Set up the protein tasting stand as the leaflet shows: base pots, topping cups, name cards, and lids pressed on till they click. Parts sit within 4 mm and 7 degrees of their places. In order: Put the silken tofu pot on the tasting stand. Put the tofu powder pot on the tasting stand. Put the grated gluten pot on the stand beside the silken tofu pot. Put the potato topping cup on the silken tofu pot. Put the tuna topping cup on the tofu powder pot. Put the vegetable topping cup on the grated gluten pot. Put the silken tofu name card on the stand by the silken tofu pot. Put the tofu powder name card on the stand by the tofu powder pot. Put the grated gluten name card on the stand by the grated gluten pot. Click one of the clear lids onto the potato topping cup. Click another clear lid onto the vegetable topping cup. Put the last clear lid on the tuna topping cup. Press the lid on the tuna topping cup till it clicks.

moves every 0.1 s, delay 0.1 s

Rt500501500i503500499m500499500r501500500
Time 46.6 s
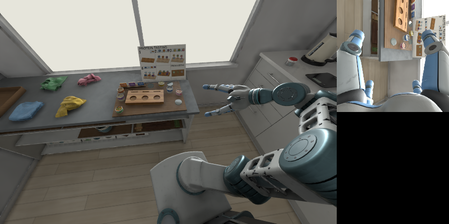C552 R559603344449567555554475580160t500407658i593500658m500593658r407500658e564548254

Rt500505500i514500493m500500499r500500499
Rt500526507i514500493m500485505r515500505
Rt500526506i513500493
Rt500526504i511500493m500485504r515500504
Rt500516500i509500493m500485503r515500503
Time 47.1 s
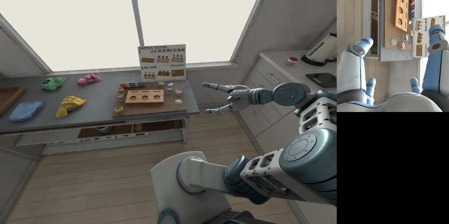C552 R559603344449567555554475580132t500430663i607500651m500582661r418500661e564548254

Rt500513499i508500494m500486502r515500503
Rt500511498m500487502r515500502
Rt500511497m500490500r515500501
Rt500509497m500492500r515500501
Rt500509496m500494500r515500500
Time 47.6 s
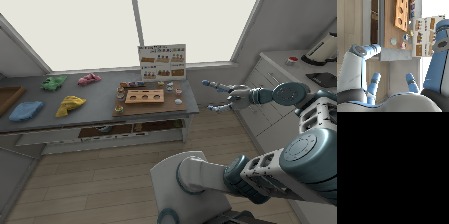C552 R559603344449567555554475580091t500452660i616500644m500563664r441500665e564548254

Rt500507497m500494499r515500499
Rm500494499r515500499
Rm500495499r515500498
R500497500m500495499r515500498
R500491500m500495499r515500497e500491500
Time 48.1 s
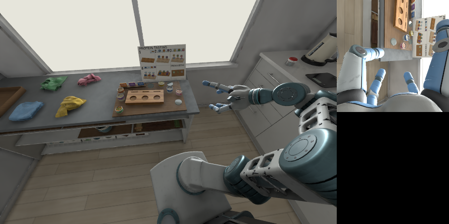C552 R559603344449567555554475580077t500459657i616500644m500556663r461500663e564548254

R500483500m500495499r514500496e500482500
R500477500m500495499r514500496e500477500
R500473500m500496498r514500495e500478500
R500475500m500496498r514500494e500479500
R500478500m500496498r513500494e500479500
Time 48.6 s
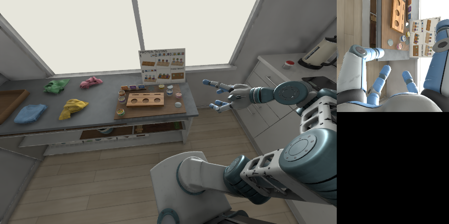C552 R559601344449567555554475580070t500459657i616500644m500549661r481500658e564549254

R500480500m500495498r513500493e500479500
R500480500m500495498r513500493e500479500
R500482500m500495498r512500492e500479500
R500488500r512500492e500482500
Rr511500491
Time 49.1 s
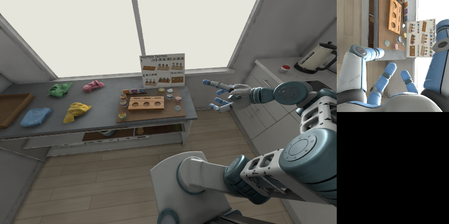C552 R559602344449567555554475580064t500459657i616500644m500542658r500500648e564549254

Rr511500491
Rr510500491
Rr510500490
Rr509500490
Rr509500490 B503500498
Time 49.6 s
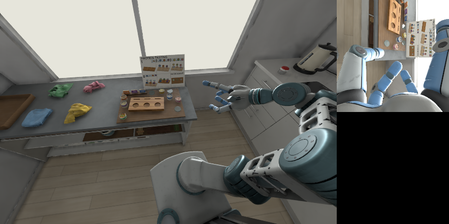C552 R559603344449567555554475580063t500459657i616500644m500541658r515500635e564548254

Rr506500491 B513500493
Rr504500493 B528500485
Rr502500494 B542499477
Rr502500495 B551499472
Rr502500495 B556498470
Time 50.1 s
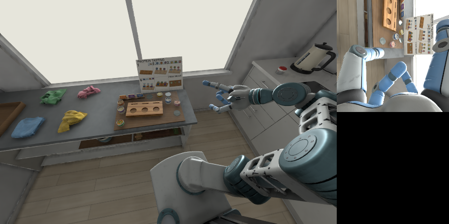C552 R559602344449567555554475580063t500459657i616500644m500541658r522500623e565548252

Rr501500495 B556498470
Rr501500495 B551499473
Rr501500495 B542499480
Rr500500495 B530499485
Rr500500495 B515500492
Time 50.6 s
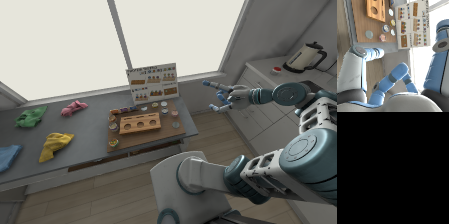C552 R559603343449567554554476580063t500459657i616500644m500541658r524500616e564548252

Rr500500495
Rr500500495
R500500500r500500495
Rr500500495
Rr500500495
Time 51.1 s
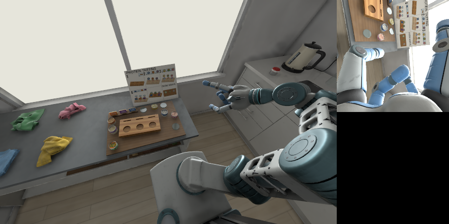C552 R559603344449567555554475580063t500459657i616500644m500541658r524500609e564548254

Rr500500495
Rr500500495
Rr500500495
Rr499500495
Rr499500496
R497502502
R490508509499501500500
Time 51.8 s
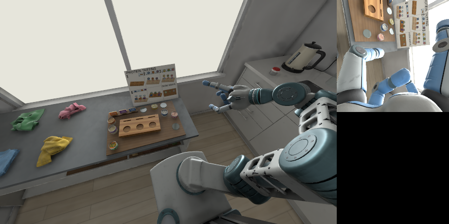C552 R559603344449567555554475580063t500459657i616500644m500541658r524500600e564548254

R482514518498501500500
R474521526497502501500
R469525530496503501500
R466527532496503500500
R465528533496503500500
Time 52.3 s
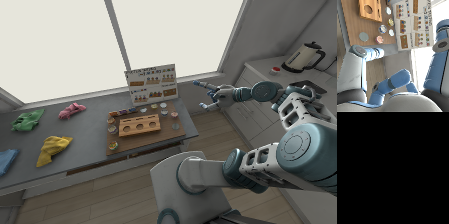C552 R549611354450568553556480580063t500459657i616500644m500541658r523500598e564548258

R465528533496503501500
R465528532496503501500
R465529531497504501500
R464532529497504501500
R464534526496503501500e497499547
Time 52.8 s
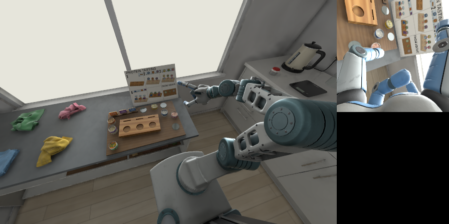C552 R531626371451572550561487578063t500459657i616500644m500541658r523500598e567548276

R464536522496503501500e493501549
R465539517497503501500e487504548
R464541513497503501500
R466543508497504501500
R467544504497504501500
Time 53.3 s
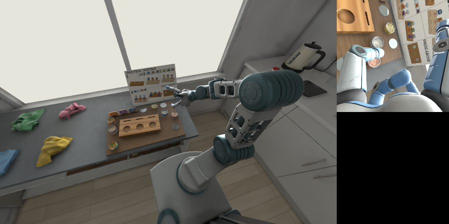C552 R512646381452574547565493576063t500459657i616500644m500541658r523500598e561549302

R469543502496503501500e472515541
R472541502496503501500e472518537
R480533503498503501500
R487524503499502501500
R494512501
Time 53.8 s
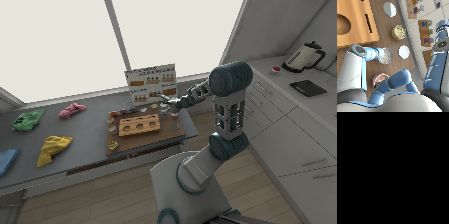C552 R496669383454577545569499572063t500459657i616500644m500541658r523500598e546557324

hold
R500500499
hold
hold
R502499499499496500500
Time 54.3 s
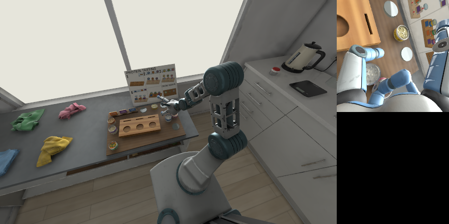C552 R495671383454577545569500572063t500459657i616500644m500541658r523500598e545558325

R504499497499492499500
R506498495499488499500
R506497493499485499500
R507497492499484499500
R508497492499483499500
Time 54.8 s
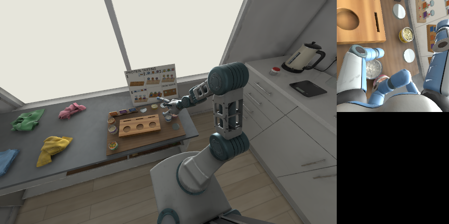C552 R497670381449578536557500582063t500459657i616500644m500541658r523500598e550558326

R508497491498483498500
R508497492498483498500
R507497492499483498500
R507498492499483499500
R507498492499484499500
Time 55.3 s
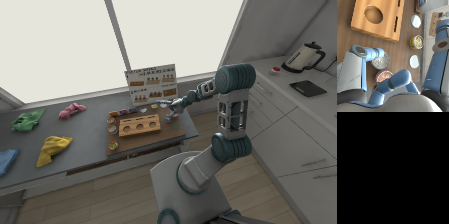C552 R501668375443580515526500597063t500459657i616500644m500541658r523500598e557560328

R506498493499485498500
R505498494500488498500
R503499495500491499500
hold
R501500499
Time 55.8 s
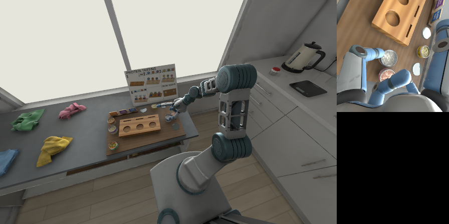C552 R504668372443582503505500600063t500459657i616500644m500541658r523500598e559561329

hold
hold
R497508500
R494516500
R492521500
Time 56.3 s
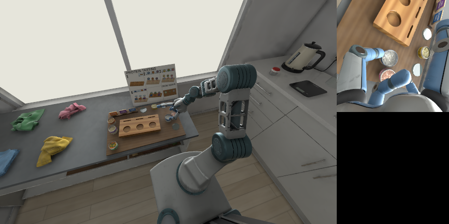C552 R504669372442582502504500600063t500459657i616500644m500541658r523500598e558561330

R492522500
R494520500500500499500
R495515501
R497508500
hold
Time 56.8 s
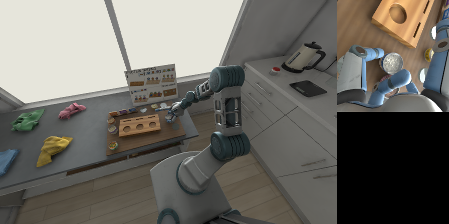C552 R500679372443582502504501600063t500459657i616500644m500541658r523500598e555567337

hold
hold
Rt500508500m500492500
Rm500494501
Rm500494501
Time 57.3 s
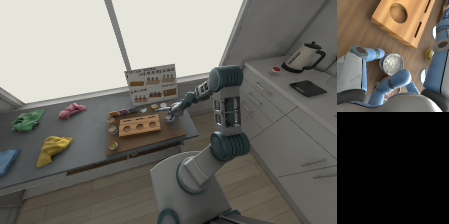C552 R500680372443582502504500600056t500463658i616500644m500538658r523500598e554567337

Rm500493500
Rt500502500m500491499
Rt500503500m500491499
Rt500504500m500491499
R500500500t500505499m500490498
Rt500507498m500488497
Rt500508497m500486495
Rt500508496
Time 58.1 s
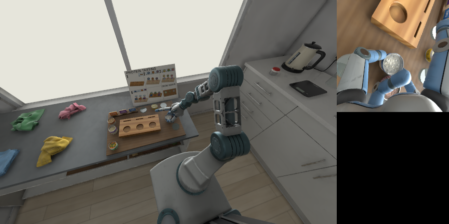C552 R500680372443582502504500600046t500466658i616500644m500532659r523500598e554567337

hold
R499498500
R498489499
R494479496
R481476489500503501500e494485478
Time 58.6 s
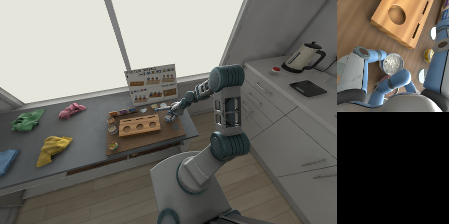C552 R500677371443582502504500600046t500467657i616500644m500531659r523500598e554566336

R468479483500506501500
R460484478500508500500
R457488477500508500500
R457494477500508500500
R461499478500507500500
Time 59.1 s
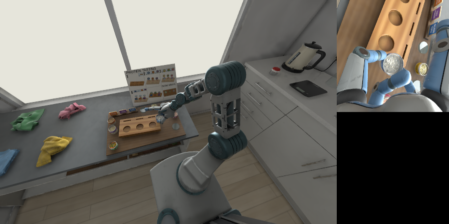C552 R482667362443582509516500599046t500467657i616500644m500531659r523500598e546557325

R471505483500505501500
R482510490500503501500
R492508496
hold
hold
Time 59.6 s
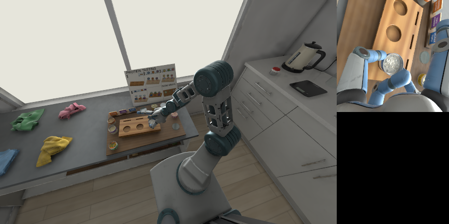C552 R471671356444582513523501597046t500467657i616500644m500531659r523500598e536557323

R500499500
R500500500
R500502499501500499500
R501504499
R500505500
R501506500
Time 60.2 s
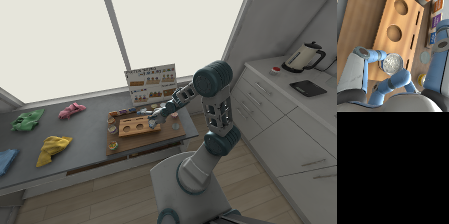C552 R470671355444582513522499597046t500467657i616500644m500531659r523500598e535557323

R500506500
R500506500
R500506500501500500500
R501506500
R500505500
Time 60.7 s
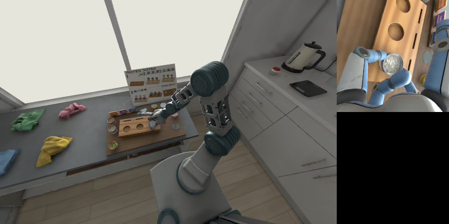C552 R470674355444582514522499597046t500467657i616500644m500531659r523500598e533558325

R500503500
hold
hold
Rt500493500m500508500
Rt500489500m500506499
